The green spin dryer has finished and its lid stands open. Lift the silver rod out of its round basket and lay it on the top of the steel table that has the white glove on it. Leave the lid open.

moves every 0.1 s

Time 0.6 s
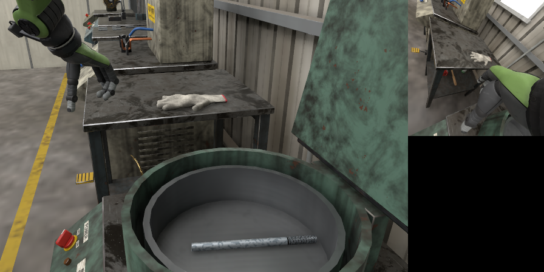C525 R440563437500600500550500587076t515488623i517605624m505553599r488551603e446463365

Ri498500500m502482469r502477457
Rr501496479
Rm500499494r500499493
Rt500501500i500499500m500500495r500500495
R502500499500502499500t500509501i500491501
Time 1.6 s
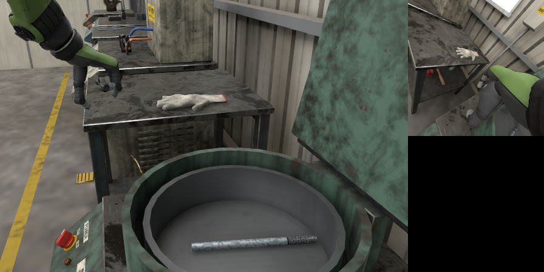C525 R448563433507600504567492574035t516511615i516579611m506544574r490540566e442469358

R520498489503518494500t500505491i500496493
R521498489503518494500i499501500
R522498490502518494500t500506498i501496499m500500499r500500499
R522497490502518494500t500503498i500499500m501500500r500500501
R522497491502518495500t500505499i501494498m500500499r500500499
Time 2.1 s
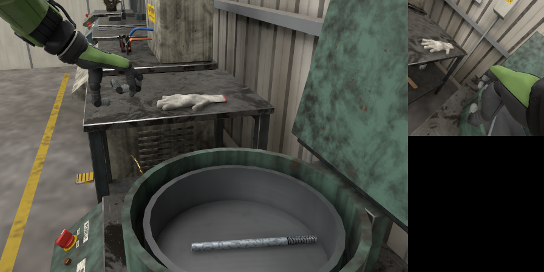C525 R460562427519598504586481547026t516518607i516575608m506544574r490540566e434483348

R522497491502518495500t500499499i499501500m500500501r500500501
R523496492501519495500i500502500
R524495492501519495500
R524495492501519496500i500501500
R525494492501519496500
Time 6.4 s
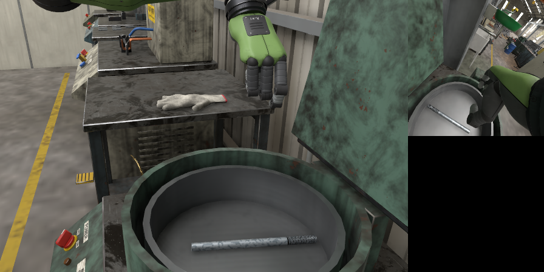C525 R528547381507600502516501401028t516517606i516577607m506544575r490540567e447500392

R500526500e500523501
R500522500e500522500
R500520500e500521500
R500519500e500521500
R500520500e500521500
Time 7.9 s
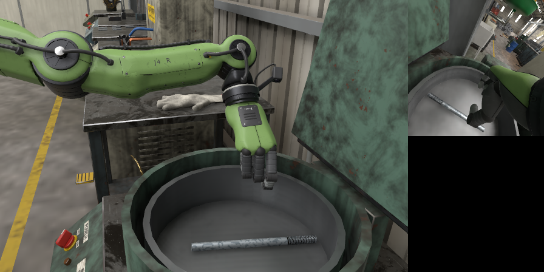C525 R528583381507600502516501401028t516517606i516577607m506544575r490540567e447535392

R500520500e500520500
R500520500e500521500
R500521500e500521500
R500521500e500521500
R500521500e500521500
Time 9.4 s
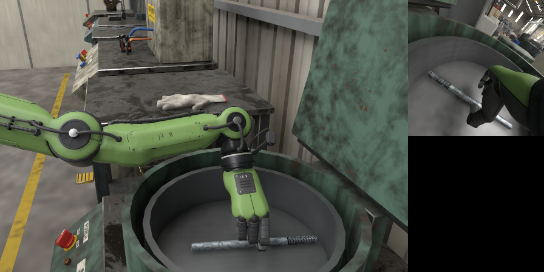C525 R528615381507600502516501401028t516517606i516577607m506544575r490540567e447568391

R500505500
hold
hold
hold
hold
R500501500t501505500i501495500
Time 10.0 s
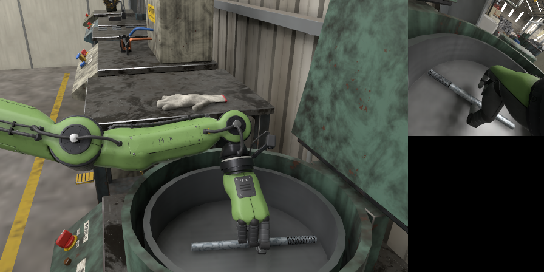C525 R528617381507600502516501401028t516517606i516577607m506544575r490540567e447569391

R499503501
R500504501i500495500
R500505501t500502500
R500505501t500498500i500499500
R500505501t500503499i501495499m500500498r500500498
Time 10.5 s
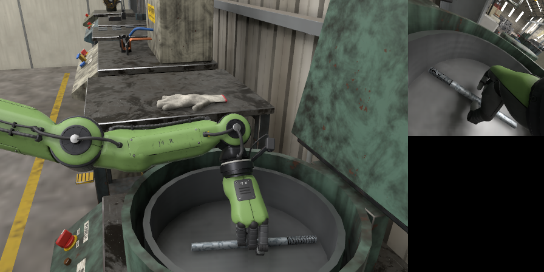C525 R528619382507600502516501401020t517522607i517571607m506544575r490540567e447570392

R500505501t500501500i500500501m500500499r500500499
R500505501500499500500t500505499i500495499m500500499r500500499
R500505501t500500501i499502500m500500501r500500501
R500506500t500499500i500502500
R500506500
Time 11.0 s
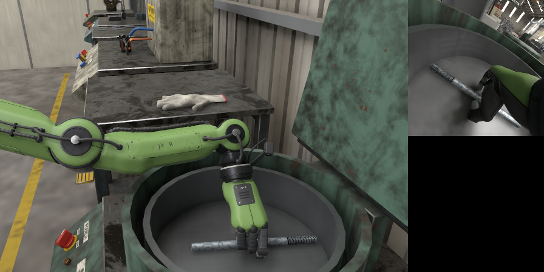C525 R528622382507600502517501401017t517524606i517569607m506544574r490540566e447571393

R500506500
R500505500
R500507501500500500500
R501501500
Rt500500501
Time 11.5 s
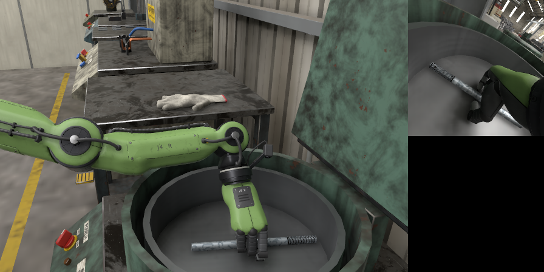C525 R528622382508600502517501401019t517523606i517570607m506544574r490540566e447571393

R500501501i499501502
R499501501
Ri499501501
hold
Rt500504500i500497501
Rt501505500i501495501
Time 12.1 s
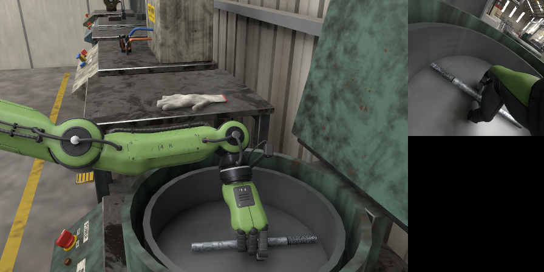C525 R529622382508600502517501401017t517525607i517569608m506544574r490540566e447571393

Ri501495500
Ri501495500
Rt500502500i500495500
Ri500495500
Rt500503500i500495500
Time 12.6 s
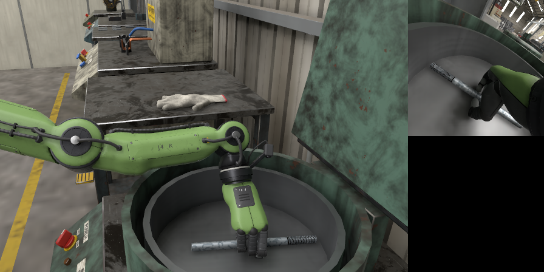C525 R529622382508600502517501401008t517529606i518561607m506544574r490540566e447571393

Rt500503500i500495500
Rt500504500i500496501
Rt500499500i500500501
Rt501504497i501496497m500500499r500500499
Rt501511495i502490494m500500497r500500497
Rt502516493i503487492
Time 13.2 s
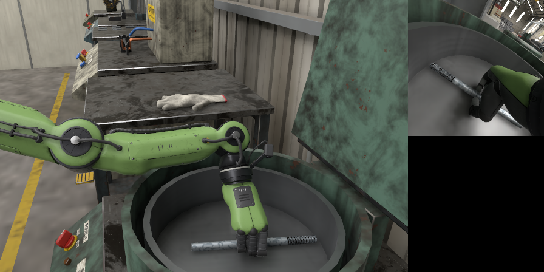C525 R529622382507600502517501401004t518532606i519558607m506544573r490540565e447571393

Rt501513493m500500497r500500497
Rt501515493i503486493m500500497r500500497
Rt501514493m500500497
Rm500500497r500500497
R500500500
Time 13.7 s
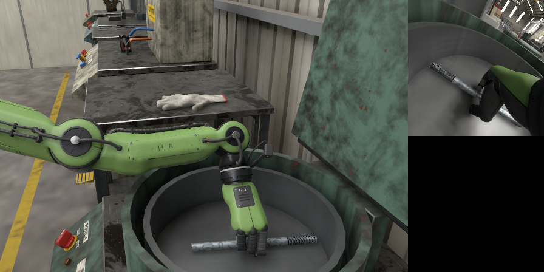C525 R528622382508600502517501401003t518533606i518558607m506544568r490540561e447571393

R499496500500500501500m500500497r500501497
R498489499499499502500
R497479499499498503500i503485491m500500497r500501498
R495470499499498504500
R494461500499497504500m500501498r500501498
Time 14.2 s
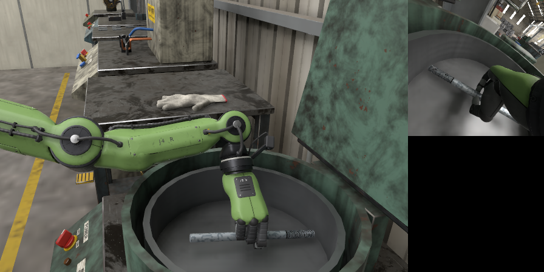C525 R527615382503600501519500402003t517533606i519558608m506544564r490541557e447569391

R494455502499495504500
R496449504500491504500
R498446506501488503500
R500449511502485502500
R502455516503483501500
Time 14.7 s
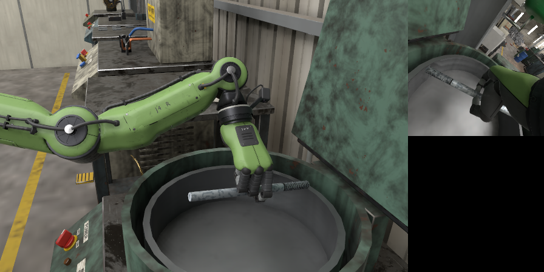C525 R526590385497600502537502407003t517533606i519558608m506545563r490542556e449562388

R503463522503482500500
R503471527502481499500
R501479533501481499500
R499483537501481500500
R496487542501481500500
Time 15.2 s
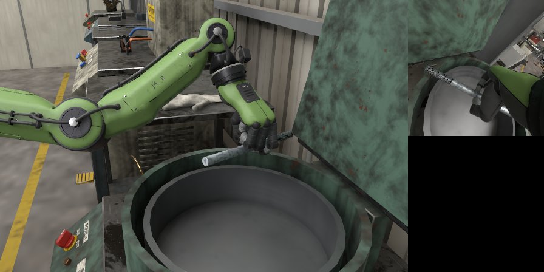C525 R527576400496600504566505425003t517534606i519558608m506545563r490542556e450560393

R495490545501481500500
R492493547500482500500
R490495549500481500500
R488496550500481500500
R486497551500481500500
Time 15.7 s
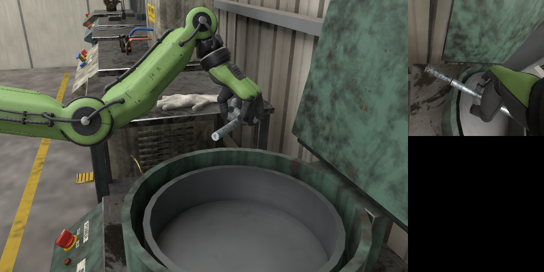C525 R522573425495600502588505453003t517534606i519558608m506545563r490542556e449563404

R483498552500481500500
R480498552500482500500
R478498552500482500500
R477499551500482500500t503513493i502485490r500501500
R475499551500482500500
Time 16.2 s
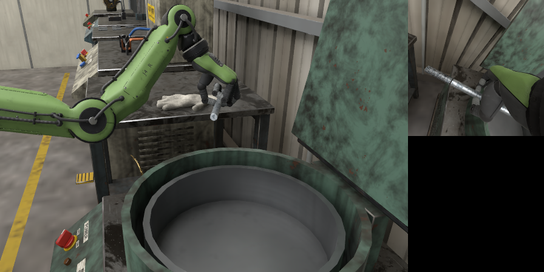C525 R512573453495600500599505486003t517533606i519558608m506545563r490542556e445568418

R474499550501483500500
R473499550501483500500
R472499548501483500500
R471499548501482500500
R471499548501482500500
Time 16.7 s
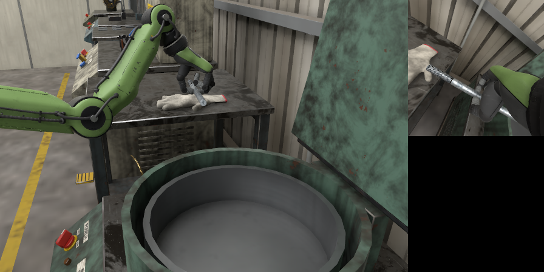C525 R497574479495600499598505519003t518533606i519558608m506545563r490543556e438572433

R470500548501483500500
R469500548501483500500
R469500547501483500500
R469499547501483500500
R468500547501483500500
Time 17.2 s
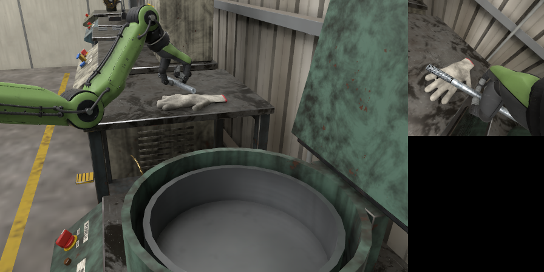C525 R481575504495600499587505549003t518533606i519558608m506545563r490543556e428572447

R467500547501484500500
R466502546501484499500
R466502546501484499500
R466502546501484499500
R466503545502485499500
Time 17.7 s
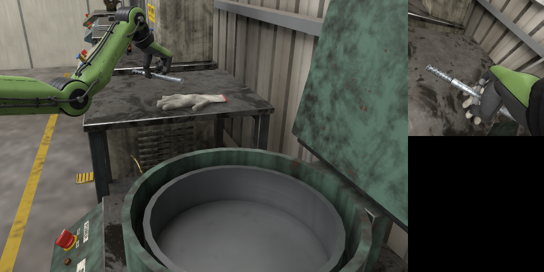C525 R464577528497600499568503573003t518533606i519558608m506545563r490543556e417569460

R465505544502486499500
R464508543502486498500
R464511542502487498500
R464515539502489499500
R468519534502492500500
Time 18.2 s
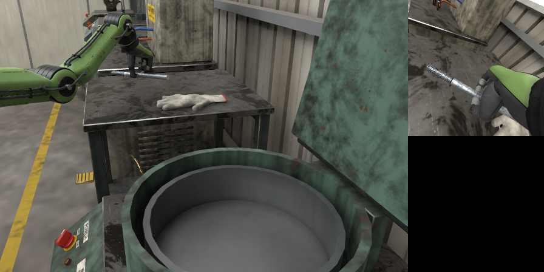C525 R446583551499600501548500588003t518533606i519558608m506545563r490543556e406563469

R472522527503494500500
R478523519503497501500
R484522512502500502500
R490516506502501502500
R494511503
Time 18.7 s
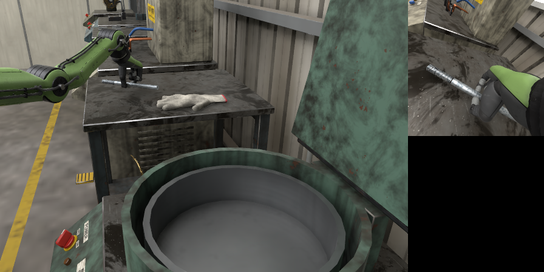C525 R435595561497600504543498590003t518533606i519558608m506545563r490543556e400565471

R497505501501501501500
hold
hold
hold
hold
R499497499
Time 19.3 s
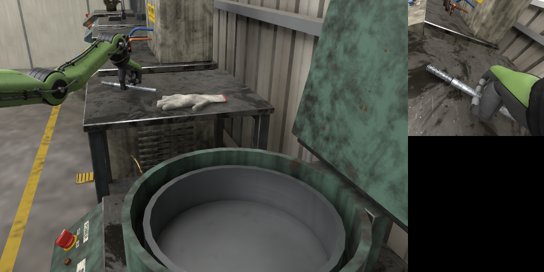C525 R435596561496600505544498590003t518533606i519558608m506545563r490543556e399566471

hold
hold
R499498500
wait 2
R499499500t503513493i502485489
R499501500
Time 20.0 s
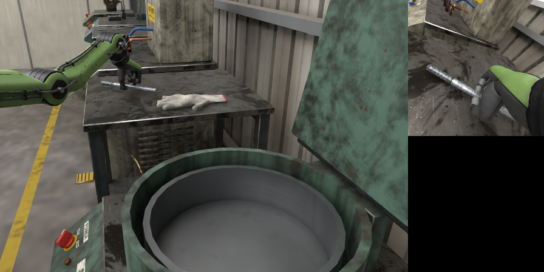C525 R434596561496600505544498590003t518533606i520558608m506545563r490543556e399567471

R500503500
R500504499
R500504499
R499504500
R499504500
